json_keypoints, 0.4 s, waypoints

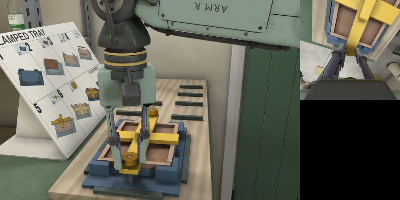R 794 40 86, 0 0 -100, -100 4 0, 27. Base. Camera 839 457 326, -18 -93 -33, -98 20 -2
{"arm": {"points": [793.8, 40.2, 206.1, 817.9, 39.1, 86.2, 770.7, 41.1, 86.0]}, "base": [0.0, 0.0, 0.000]}

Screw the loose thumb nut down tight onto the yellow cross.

{"arm": {"points": [793.9, 40.5, 206.2, 804.5, 22.4, 86.3, 783.7, 57.8, 86.1]}, "base": [-0.2, 0.0, 0.000]}
